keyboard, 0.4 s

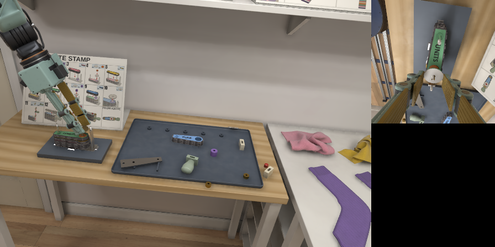R -333 526 824, 45 89 -2, 6 0 100, 45. Base. Camera 644, 4 52 86, 100 -8 0

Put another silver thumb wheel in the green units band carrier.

> f9 x9
